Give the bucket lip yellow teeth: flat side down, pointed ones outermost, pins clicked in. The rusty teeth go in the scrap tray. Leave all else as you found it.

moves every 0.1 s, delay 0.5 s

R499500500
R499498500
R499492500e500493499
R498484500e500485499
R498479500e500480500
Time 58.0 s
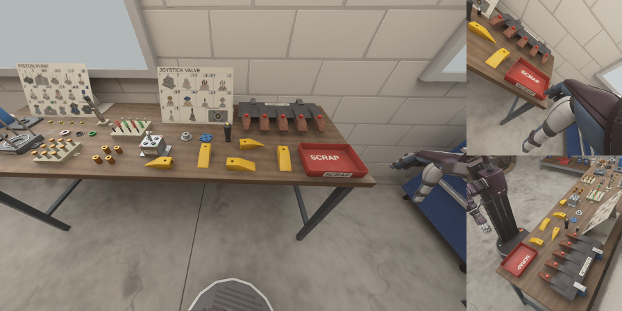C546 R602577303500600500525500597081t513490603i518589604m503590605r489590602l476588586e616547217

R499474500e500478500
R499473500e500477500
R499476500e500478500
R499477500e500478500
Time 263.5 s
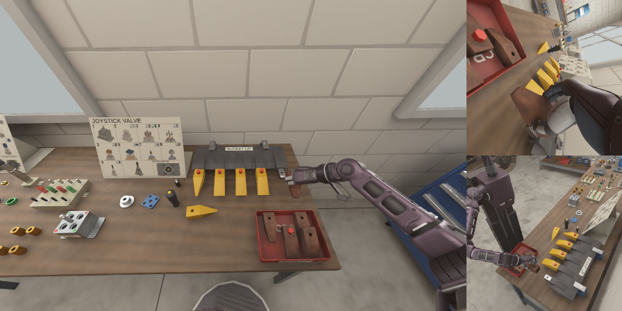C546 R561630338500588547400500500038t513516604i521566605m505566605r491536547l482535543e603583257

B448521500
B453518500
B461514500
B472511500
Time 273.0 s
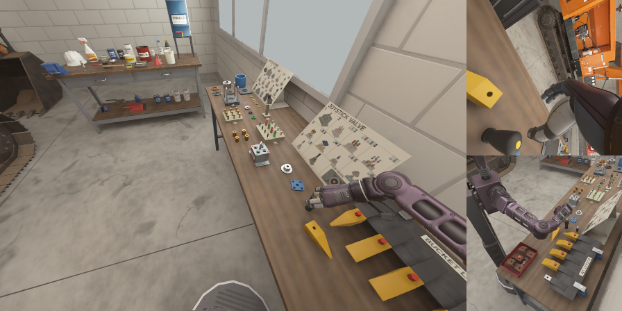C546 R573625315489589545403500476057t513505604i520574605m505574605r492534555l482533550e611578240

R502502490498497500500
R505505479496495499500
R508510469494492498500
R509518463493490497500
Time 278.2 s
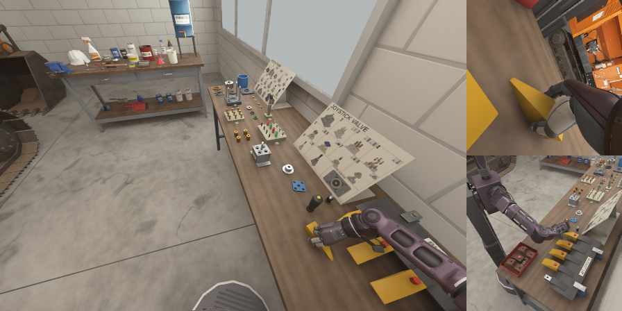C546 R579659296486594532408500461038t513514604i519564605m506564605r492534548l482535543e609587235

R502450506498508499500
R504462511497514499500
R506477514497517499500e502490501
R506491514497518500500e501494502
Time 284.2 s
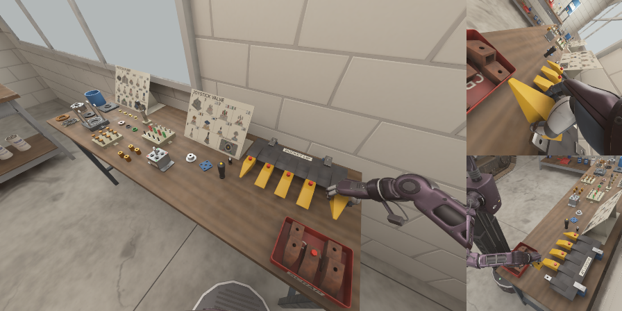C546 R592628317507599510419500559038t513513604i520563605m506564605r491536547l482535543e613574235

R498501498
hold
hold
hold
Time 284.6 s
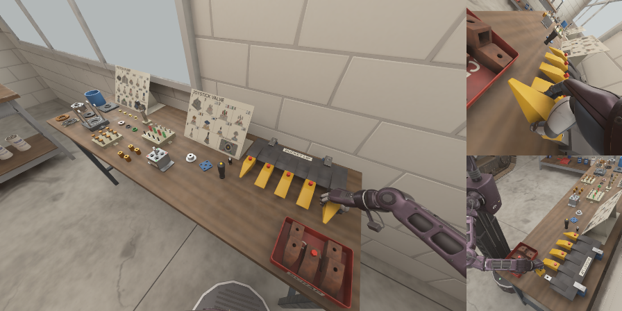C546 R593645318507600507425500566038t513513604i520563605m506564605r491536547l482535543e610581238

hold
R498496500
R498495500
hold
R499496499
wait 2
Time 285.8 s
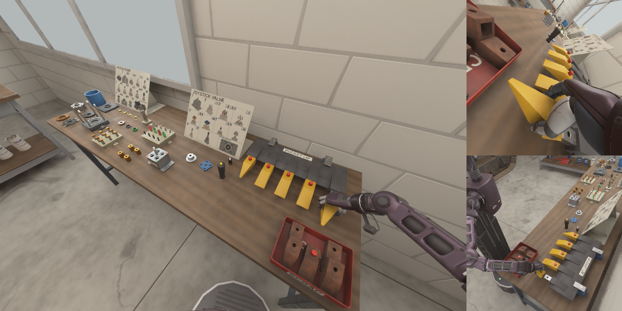C546 R593648318507599508425500566038t513513604i520563605m506564605r491536547l482535543e609583239

hold
R501499498
R503502496501498498500
R504503496504494496500
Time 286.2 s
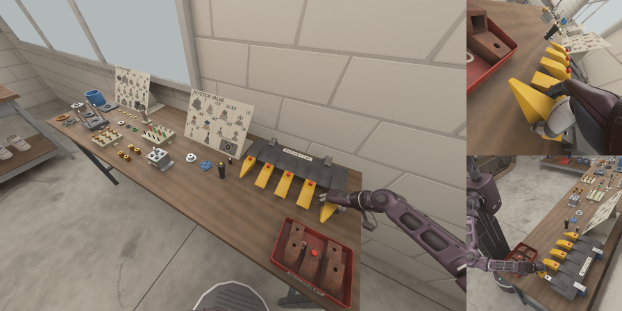C546 R595648321508599508426500567038t514513605i520563605m506563605r491536547l482535543e608584241

R503502496507491494500e502499494
R503500496508490494500e502499494
R503500498508491495500e501501495
R502499500507493496500
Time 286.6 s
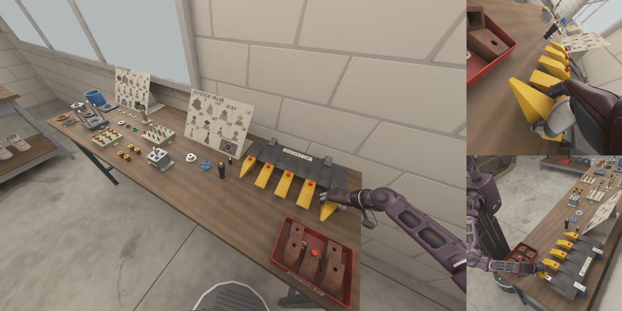C546 R596649322508599508425500567038t514513605i520564605m506564605r491536547l482535543e608584242

R502498502506494497500
hold
hold
hold
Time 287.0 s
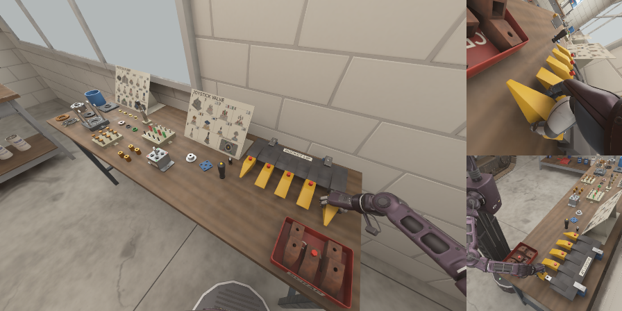C546 R598651321514597520417500556038t513514604i521563605m507564605r491536547l482535543e609585240

R502496505
R506497512
R508497515
R507497514
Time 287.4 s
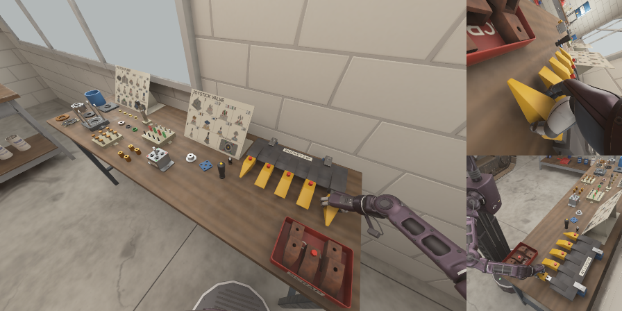C546 R599651322516595528414500550038t514513604i521563605m507564605r491536547l482535543e608586239

R506496511
R504498508t503534488i498483496m498483494
Rt500512498i499494499m499494499
R501499502t498499500i500501500m500501500
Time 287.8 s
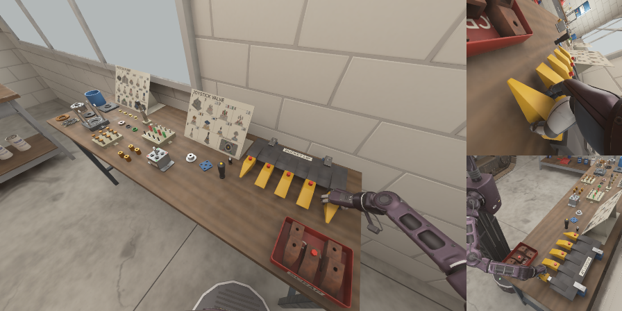C546 R601651326515595527414499550038t514513605i521564605m507564605r491536547l482535543e607587242

Rt498497500i500503500m500503500
Rt498496500i500505500m500505500
Rt498487499i499514500m500514500r500499503l501498502
Rt499491500i499510500m499510500l500499502
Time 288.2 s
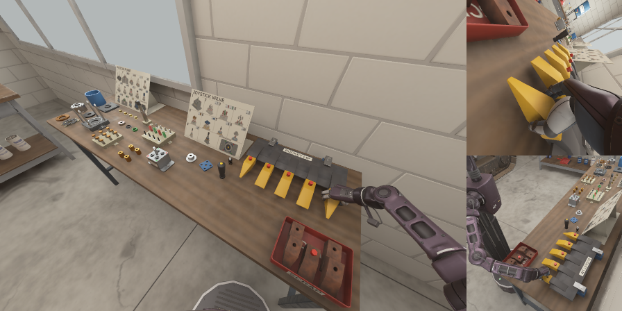C546 R603651330515595527413500550038t516513605i521564605m507564605r491536547l482535543e605588248

Rt499496500i499503500m499503500r500499505l500499504
Rt499501500m499498499l500499503
R499500499t499502500
R499501499t500502500r500500502l501500501
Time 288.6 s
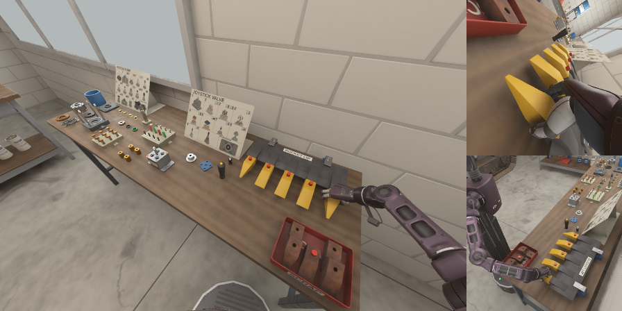C546 R604651331515595528414499550048t514509605i521569606m507569606r491536547l482535543e605588248

Rl501500501
Rt500501500r500500502l501500501
R498499499l500500501
Rl500500501
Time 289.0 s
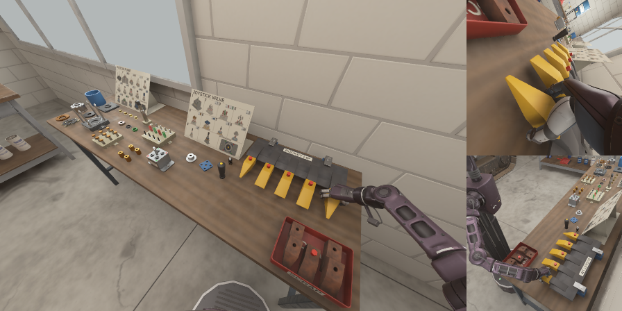C546 R604651330516595527414500550060t513502604i520575606m506575605r491534552l481533547e605588248

R499494499r500500501l500500501
R499486500
R500477501
R502471503
R501471504
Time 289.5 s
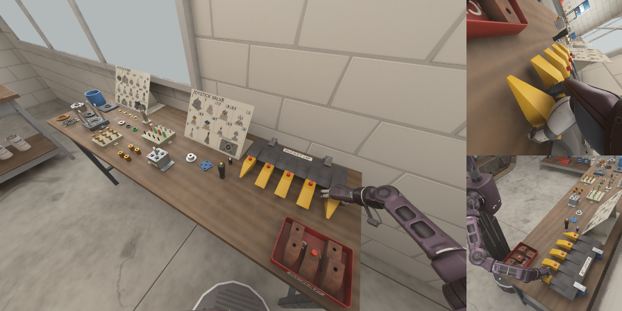C546 R604651330516595527414500550059t513504604i520575606m505574605r491534554l482533549e605588248

R501476504e505487501
R501485503
R500492502
hold
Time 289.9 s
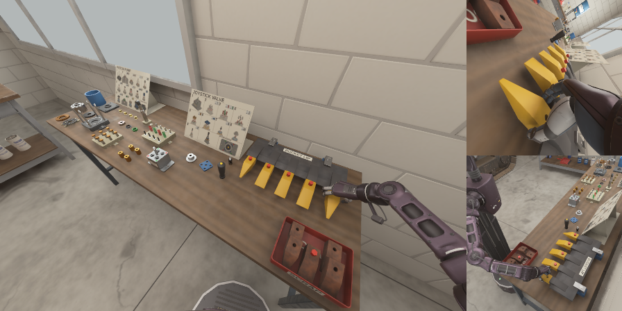C546 R604644331516595527414500550059t513504604i520575606m505574605r491534555l482533550e606586247

hold
hold
Rm500499500
Rt500497500i498504500m499490498
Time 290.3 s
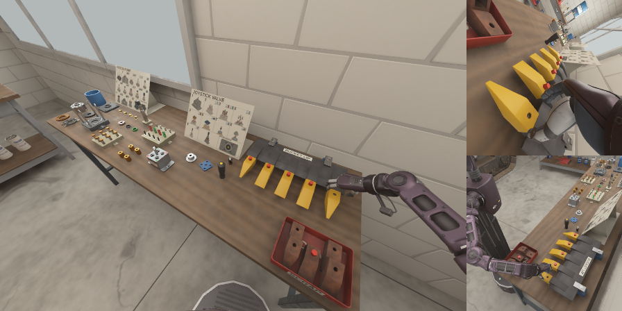C546 R605636332516595527414500550059t513504604i520575606m505574605r491534555l482533550e608581247

Rt500492500i496509499m499474486
Rt500488499i494512498m500466467
Rt500489499i495509498m500476463
Ri497505499m501490475
hold
Rm500499496
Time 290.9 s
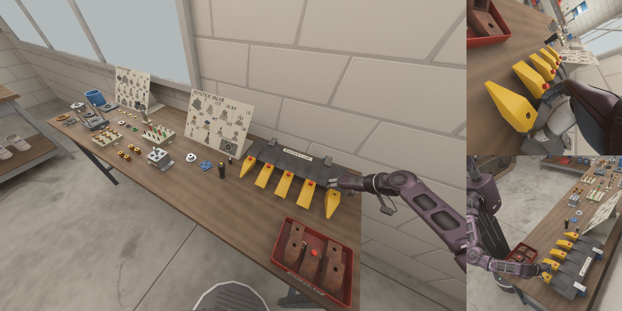C546 R605636332516595527414500550058t513502605i519578606m505567603r491534555l482533550e608581247

Rm500500498
R495500494t500516501i500489501m500500499
R487500484
R480499473501500499500t500513500i500486500
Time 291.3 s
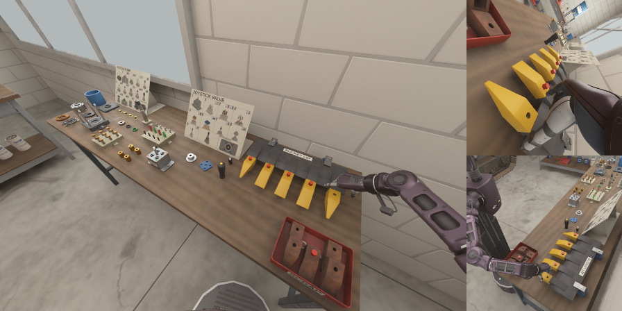C546 R605636332516595527414500550061t513490603i513589604m505537565r491534555l482533550e608581247

R473498464t500511500i500487500
R468498460t500514500i500486500
R467499459500501500500t500509500i500487500
R466500458500501500500t500502500i500497500
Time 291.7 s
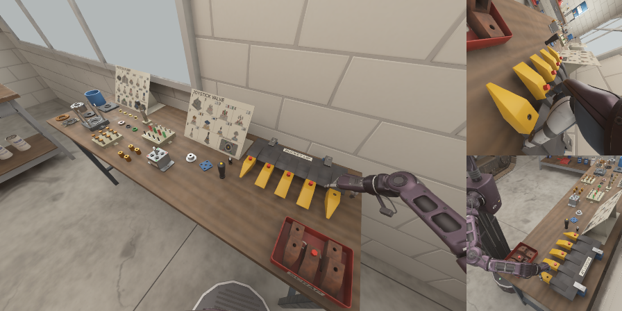C546 R603636329516595527414500550044t513502605i513580605m505537562r491534555l482533550e610580243

R466500458t501515497i501485497m500500498r500500499l501500499
R467500458500500500500t500503500i500498500m500500501r500499500l501500500
R467500458t500502500i500497500m500500501
R467502460500500500500t499496501i499504501r500500501l500500501
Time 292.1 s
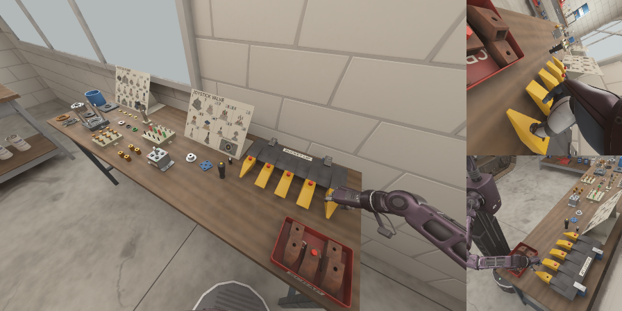C546 R592635316517594528414500551024t513515605i513565605m505537562r491534555l482533550e613577233

R469506462
R476511470500501500500t500499500
R485517483
R493516493
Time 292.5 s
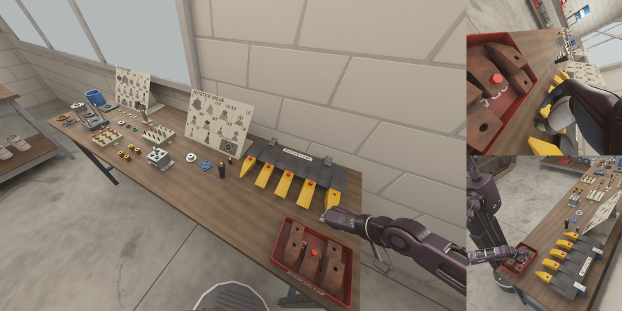C546 R578635297518594529414501552012t513522604i513556604m505537562r491534555l482533549e615569220

R498509499
hold
hold
hold
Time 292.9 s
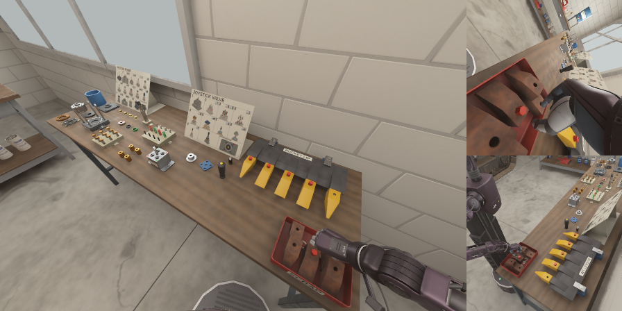C546 R567639283518594529415500553015t512520604i513559605m505537563r491534556l482533550e616566214

hold
hold
R500500502
hold
hold
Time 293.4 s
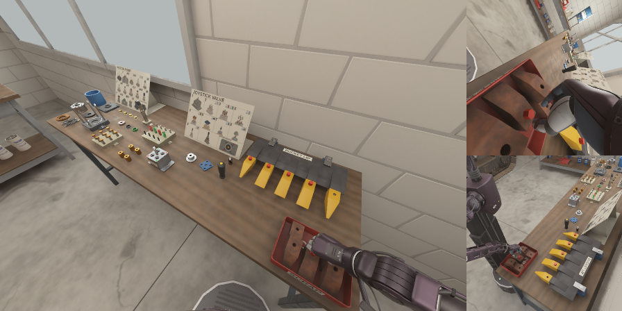C546 R566642282518594529415500553016t512520604i513559605m505537563r491534556l482533550e615568214

hold
R499508499500499500500
R500516498500498500500t500505500i500496500
R500518499500498500500
R499514500i500496500
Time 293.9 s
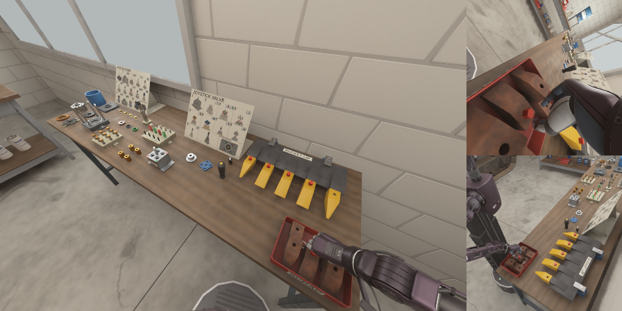C546 R567642282518594529415500553016t512520604i513559605m505537563r491534556l482533550e615568214

R499508499t500504500i500496500
Ri500496500
R499500500t500504500i500496500
Rt500502500i500495500
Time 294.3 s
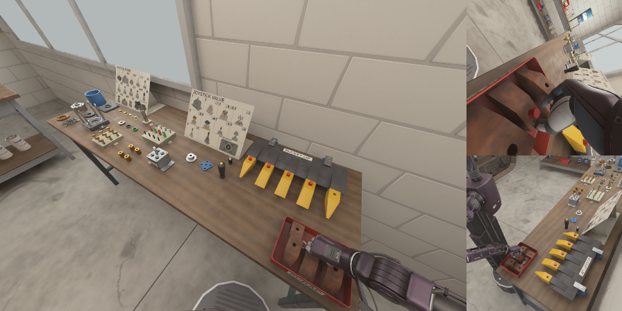C546 R567648282517594529414500551011t513523604i513556605m505537563r491534556l482533550e615571214

Ri500497499
Rt501507498i501493498m500500498r500500498l500500499
Rt502512496i502489496m500500497l500500498
Rt501510497i501491497r500500497l501500498
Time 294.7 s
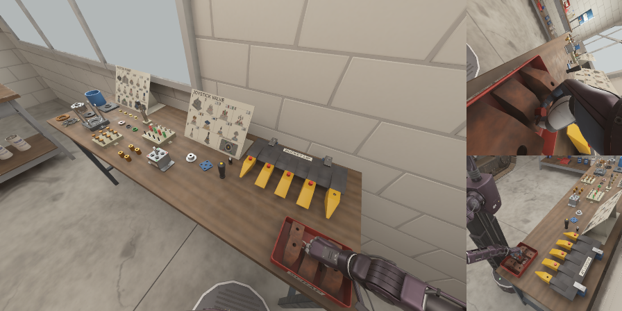C546 R567650282517594529414500551007t512526604i513553605m505537563r491534556l482533550e614572215

Rt501508497i502492497m500500497l501500498
Rt500504499i501496499r500500498l501500498
R499498500m500500497r500500498l500500498
R499486500t500504499r500500498
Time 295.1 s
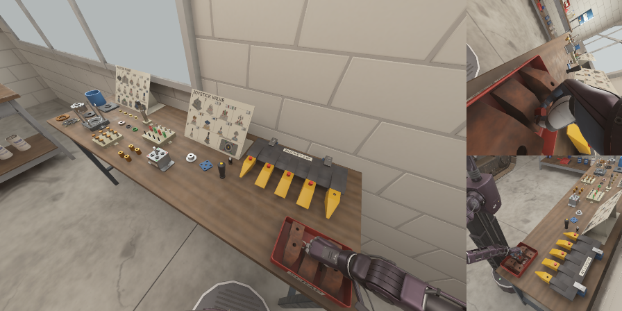C546 R567650282517594529414500551005t512527604i513552605m505537562r491534555l482533550e614572215

R500471502i500496499r500501499l500501499
R501457504t500504499
R504450508
R513458519t501506498i501494498r500501499
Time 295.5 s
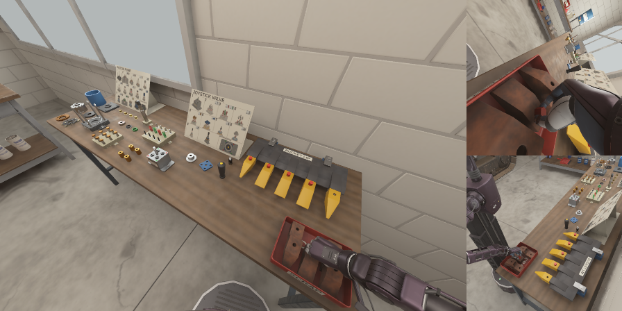C546 R567650282517594529414500551005t513527604i513552605m505537558r491534552l482533547e614572215

R523470532t501507498i501493498m500500499l500500499
R529484541t501508498i501492498m500500498r500501498
R531495545t501509498l500500498
R532500547500501500500i501491498m500501498r500501498
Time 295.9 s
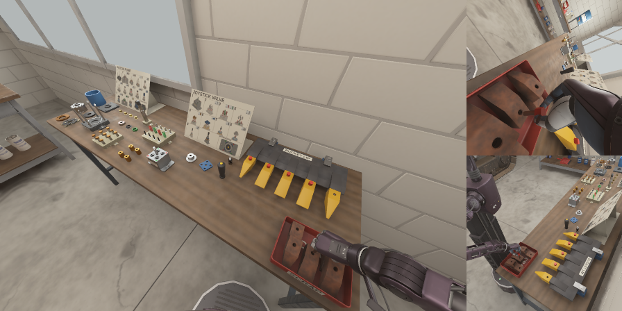C546 R568635283518594529414500551005t512527604i513552605m505537557r492534551l482534546e615565213

R532502546l500501499e498518530
R532502545m500501498l500501499
R533502545
R533503545
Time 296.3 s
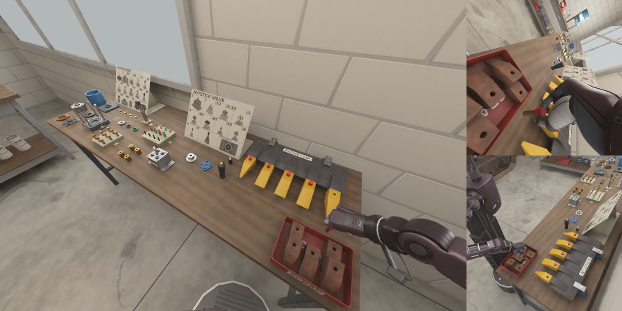C546 R578625297517594529414500550005t513527604i513552605m505537555r492536549l482534545e616562215

R530504542501501499500
R522509531
R513514518
R505511507
